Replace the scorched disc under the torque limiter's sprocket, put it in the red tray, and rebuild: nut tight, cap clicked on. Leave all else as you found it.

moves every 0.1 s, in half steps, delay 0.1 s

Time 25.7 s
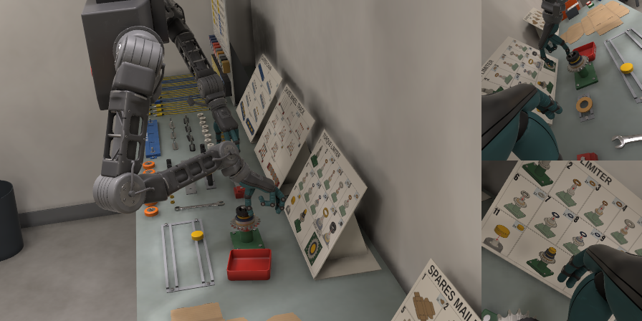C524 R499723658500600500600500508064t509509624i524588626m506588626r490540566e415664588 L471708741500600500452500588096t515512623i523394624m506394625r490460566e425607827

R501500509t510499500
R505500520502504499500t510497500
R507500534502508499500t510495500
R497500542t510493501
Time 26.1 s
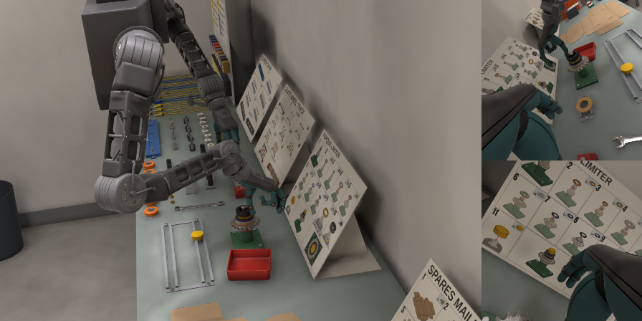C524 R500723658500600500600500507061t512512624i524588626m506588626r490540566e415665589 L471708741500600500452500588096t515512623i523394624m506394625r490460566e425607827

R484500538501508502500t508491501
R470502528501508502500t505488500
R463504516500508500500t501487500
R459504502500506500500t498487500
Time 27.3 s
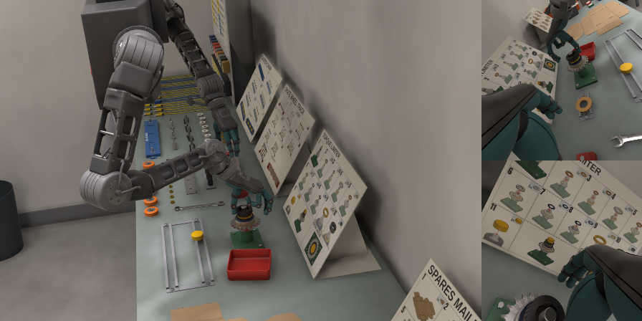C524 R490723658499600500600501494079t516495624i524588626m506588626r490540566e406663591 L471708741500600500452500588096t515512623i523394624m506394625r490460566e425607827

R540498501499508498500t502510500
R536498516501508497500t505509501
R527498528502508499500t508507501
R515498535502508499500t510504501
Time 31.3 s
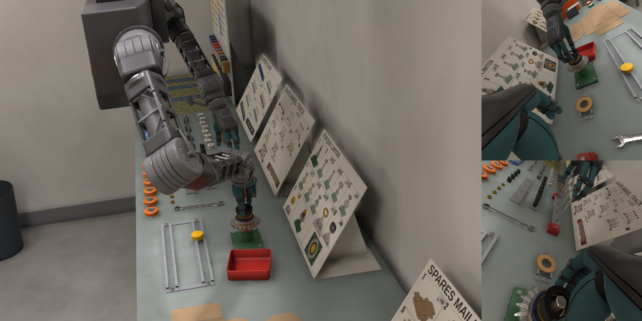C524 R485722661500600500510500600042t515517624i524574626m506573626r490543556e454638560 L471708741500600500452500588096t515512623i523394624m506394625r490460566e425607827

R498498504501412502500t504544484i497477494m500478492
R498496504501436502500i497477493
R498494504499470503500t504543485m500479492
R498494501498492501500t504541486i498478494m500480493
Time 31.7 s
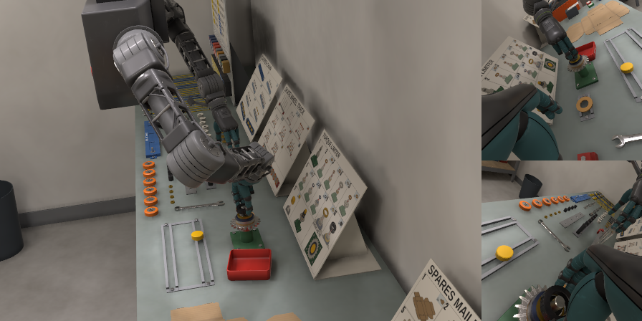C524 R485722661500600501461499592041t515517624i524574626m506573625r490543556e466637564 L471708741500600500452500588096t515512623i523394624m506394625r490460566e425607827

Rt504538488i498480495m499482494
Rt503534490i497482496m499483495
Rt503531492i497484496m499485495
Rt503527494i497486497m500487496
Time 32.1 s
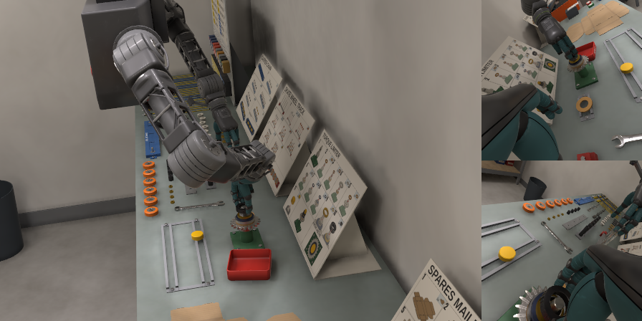C524 R485721661500600500459500591042t515517624i525573626m506573626r490543556e466637565 L471708741500600500452500588096t515512623i523394624m506394625r490460566e425607827

R500504500t501512498i499494499m500494498
R500512500t499500500i501500500m500501500
R500512500500526500500t499498500i501502500m500503500
R500506500500560500500t500496500i501504500m500504500
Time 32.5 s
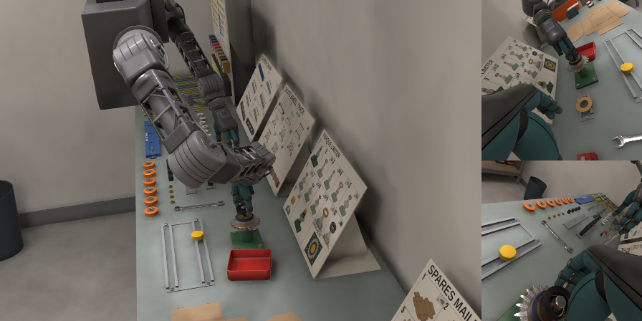C524 R485723662500600500461500592045t515515625i525575626m505575626r490543556e466637565 L471708741500600500452500588096t515512623i523394624m506394625r490460566e425607827

R501500497500580500500t501489499i499512499m500512499r500499503
R500500500502582499500t501492499i499512499m501511499r500498506
R499500503502580499500t500496500i499506500m501506500r500497507
R499500503502582499500t500501500i499500500r500498506e415536496
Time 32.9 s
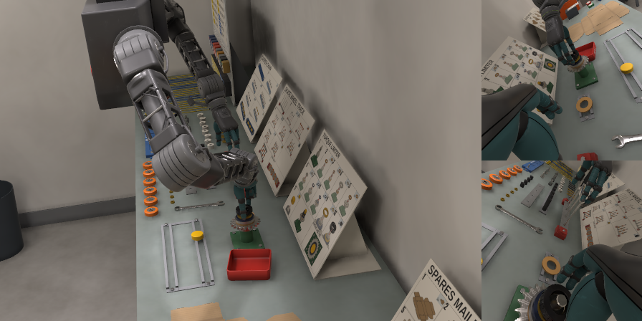C524 R485723661500600500514500599065t515506624i525587625m506586625r490541560e458636561 L471708741500600500452500588096t515512623i523394624m506394625r490460566e425607827

R500500500500586500500m500499500
R500500500500590500500r500500502
R502500499499596498500
R501500497499602498500r500500501
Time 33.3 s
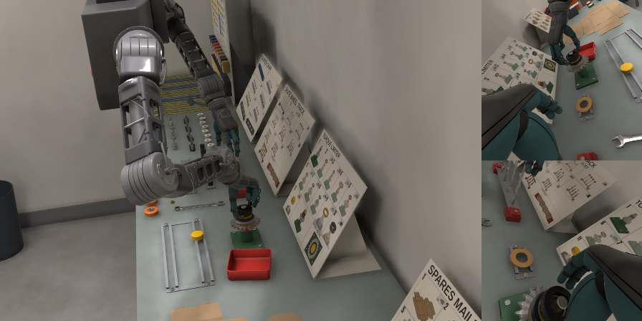C524 R485723662499600501568500573063t515507624i524586625m506585625r490540565e439645562 L471708741500600500452500588096t515512623i523394624m506394625r490460566e425607827

R499500498499604498500
R501502497499604498500
R501502497499604498500
R499500498498582501500
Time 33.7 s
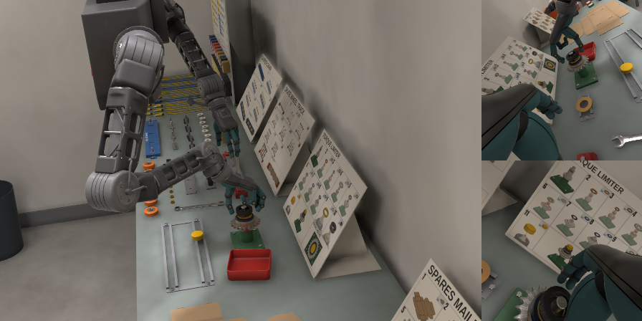C524 R485723661500600501600500509063t515508624i524586625m506585625r490540566e413659580 L471708741500600500452500588096t515512623i523394624m506394625r490460566e425607827

R498500501498542501500
R502500499497512499500
hold
R498500501500500500500
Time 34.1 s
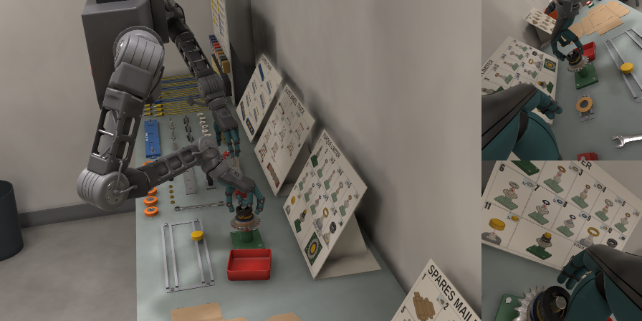C524 R485723661500600500598500481063t515508624i524586625m506585625r490540566e403664595 L471708741500600500452500588096t515512623i523394624m506394625r490460566e425607827

hold
Rt500513500i500488500m500488500
R500502500
Rt500512500i500488500m500488500
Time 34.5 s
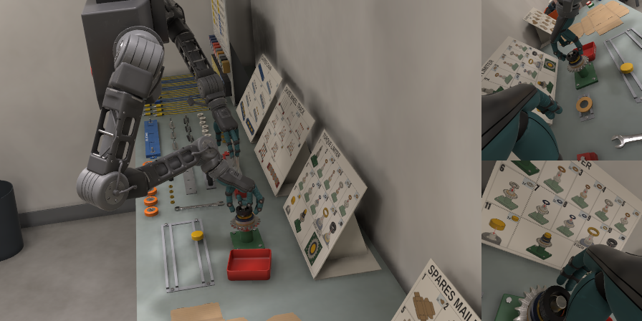C524 R485723661500600500598500481051t515513624i524579625m506579625r490540566e403664595 L471708741500600500452500588096t515512623i523394624m506394625r490460566e425607827

Rt500503500i499500500m500500499
Rt502523496i499492498m500492497r500500498
Rt504541487i498483496m499484494r500500497
Rt505549480i498477494m499479492r500500497
R503500501r500500497
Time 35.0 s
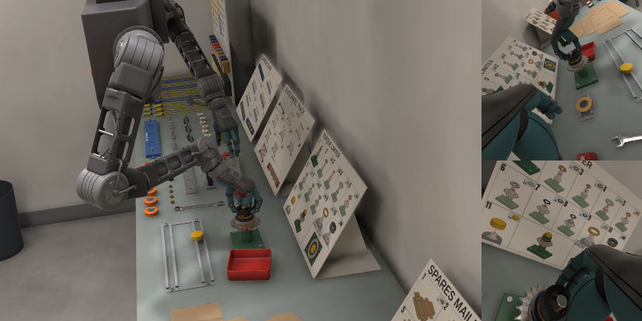C524 R485723661500600500598500481043t515516624i523575625m506575625r490540565e403664595 L471708741500600500452500588096t515512623i523394624m506394625r490460566e425607827

R503500501500488500500t506550479i497473492m500475491r500500497
R502498503500468500500r500500497
R502498503500440500500t507548479i497474492m500476491r500501497
R501498506500410500500t505544483i498476494m501479493r500501497e587456385
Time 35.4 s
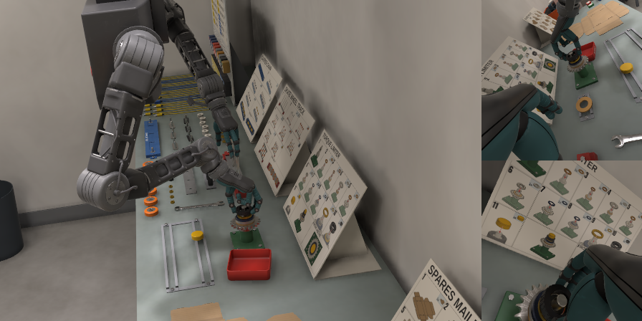C524 R485723661499600500600501490041t515518624i523575625m505573625r490540560e405663591 L471708741500600500452500588096t515512623i523394624m506394625r490460566e425607827

R501496509502392499500t500540486i500478495m501483494
R497496511503386501500t494538487i501479495m502486495r500501498
R496496509501390502500t488535489i500483496m502487496
R499496498501396502500t486529491i499488497m501487496r500501499
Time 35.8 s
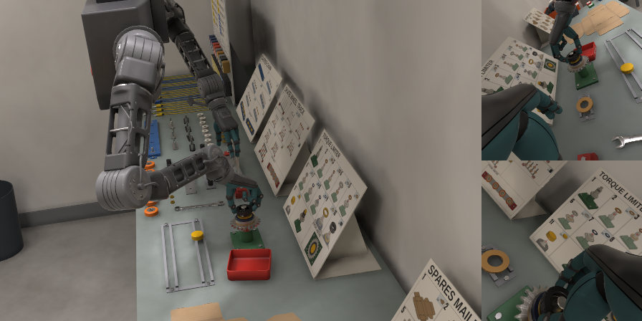C524 R485723662500600500583500556038t526520624i524572625m505573625r490541557e425653569 L471708741500600500452500587096t515512623i523394624m506394625r490460566e425607827

R508496490500404500500t484522494i499495499m500489497r500501499
R516494488499410498500t483513496i500501500m500491497
R521492489499414498500t493507498i499502500m500493498
R525494494501416497500t494504499i499503501m500495499
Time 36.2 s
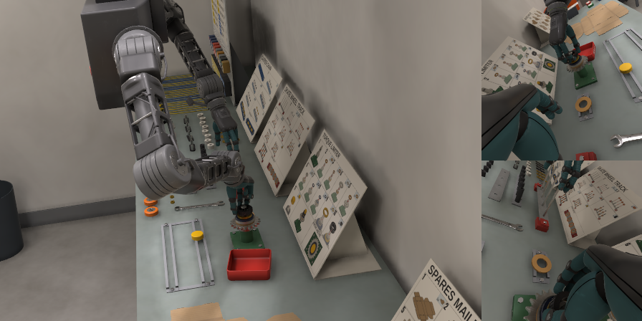C524 R481723663499600500529500596029t523526624i524565624m506574625r490543556e450640560 L470708741500600500452500588096t515512623i523394624m506394625r490460566e425607827

R524494497501416497500t494506498m499493498
R522494501501416497500t492514497i500497500m499490497
R518490503502440499500t493524493i499491497m499486495
R518488506t494527491i499489497m499485495
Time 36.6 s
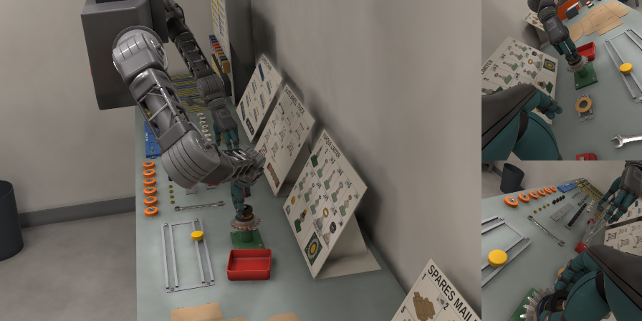C524 R482723661499600499470500596034t525523624i523569625m507574625r490543556e465636564 L471708741500600500452500588096t515512623i523394624m506394625r490460566e425607827

R518488506501494497500t492526492
Rt492524492i499491498
R513494506t493522493i499492498m500482495
Rt492516496i499494499m500484496
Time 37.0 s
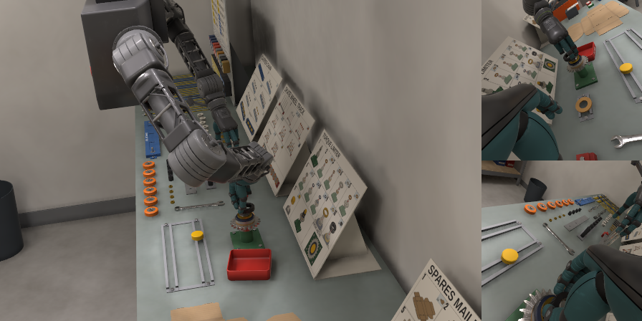C524 R483722661499600500459500591023t526531622i523564624m506574625r490543556e467636565 L471708741500600500452500588096t515512623i523394624m506394625r490460566e425607827

Rt494511498i500496500m500486497
R515500505t493505499i500501500m500491497r500500501
R515508505501502497500t491492501i500512501m500502499r500499505
R514510503501528497500t490480501i501520501m500511499r500498508
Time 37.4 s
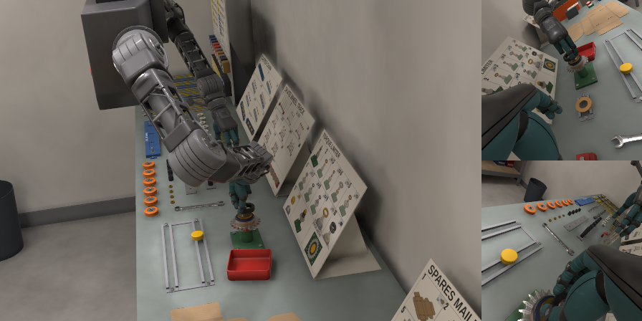C524 R483722661499600500459500591022t528530623i523563624m506572626r490543556e467636565 L471708741500600500452500588096t515512623i523394624m506394625r490460566e425607827

R514506503499560498500t489478501i500519501m500513500r500500507
R507502500500578500500t488483500m500511500r500499505
R499500498502580499500t494493500m500505500r500499503
R497500499502580499500t498499500i500501500m500501500
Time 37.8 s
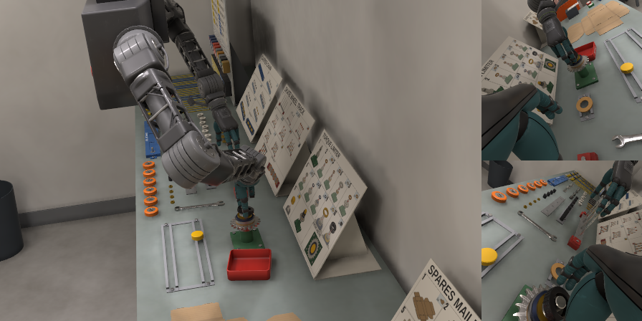C524 R485723662500600500493500600061t517509624i524584625m506585625r490541564e462636562 L471708741500600500452500588096t515512623i523394624m506394625r490460566e425607827

R498500501502582499500t501502500m500498500
R499502503500586500500
R498502501500590500500m500499500e384562525
R500500500499596498500
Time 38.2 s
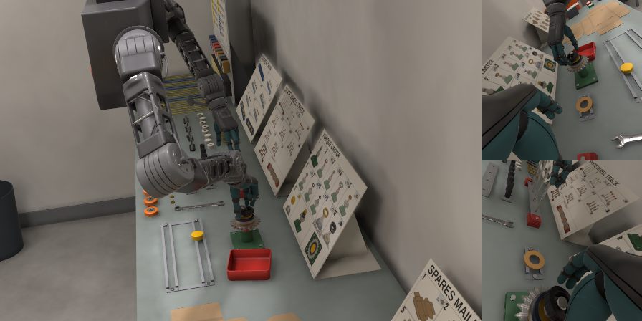C524 R484723662499600500548500587063t515508624i523585625m506586625r490540566e446642561 L471708741500600500452500588096t515512623i523394624m506394625r490460566e425607827

R500500496499602498500
R501500497499604498500
R501502497499604498500e383564610
R499502498499604498500
